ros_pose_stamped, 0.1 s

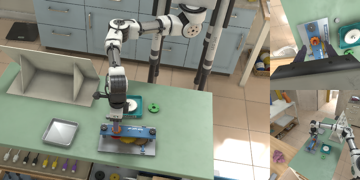R 784 -215 978, -1 0 -100, -99 -16 1, 60. Base. Camera 1568 -28 2008, -69 -11 -72, -21 98 6
pose: {position: {x: 0.7840, y: -0.2152, z: 0.9780}, orientation: {x: 0.761, y: -0.648, z: -0.001, w: 0.003}}
gripper: {position: 0.0599}
base: {forward: 0.0000, left: 0.0000, turn_left: 0.000}

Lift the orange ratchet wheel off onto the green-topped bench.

pose: {position: {x: 0.7838, y: -0.2152, z: 0.9735}, orientation: {x: 0.762, y: -0.648, z: -0.001, w: 0.003}}
